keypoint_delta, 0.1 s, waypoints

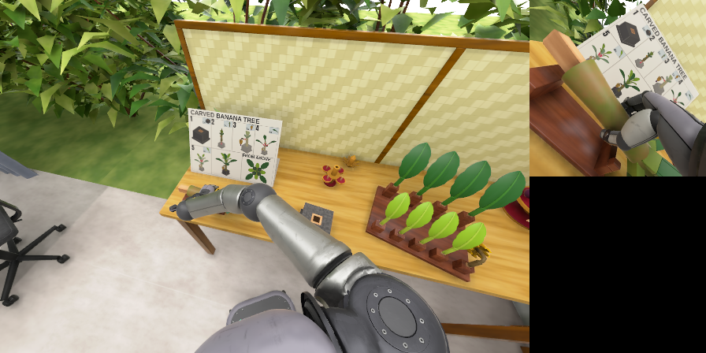R -237 669 411, 5 97 26, 19 -26 95, 27, tips 15 19 104, 18 59 105, 3 59 105, -11 59 102. Base. Camera 742, 0 79 62, 100 0 0

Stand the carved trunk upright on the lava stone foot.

R500473500502496513497503487t502534486i499478493m501489496r501495498 B500500500
